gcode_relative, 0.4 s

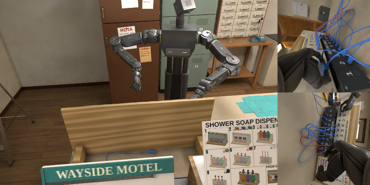R 472 -302 185, 56 -47 -68, 64 77 0, 16, tips 14 19 91, 14 59 91, 5 36 62, -8 34 56, -18 33 50. L 675 113 196, 63 7 -77, -27 95 -14, 4, tips 16 -26 91, 18 -49 92, 6 -37 53, -9 -36 47, -18 -35 42. Base. Camera 1737 30 1019, -82 -19 -54, -20 98 -4

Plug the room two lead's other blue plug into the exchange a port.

T1 G91 G1 X-0.3 Y-0.4 Z0.0
T2 G91 G1 X-1.2 Y-1.5 Z-0.4 A0.1 B0.1 C-0.2 S0.0
T2 M100 (thumb) 0.6 -8.1 -5.8
T2 M100 (index) 2.1 6.8 -6.7
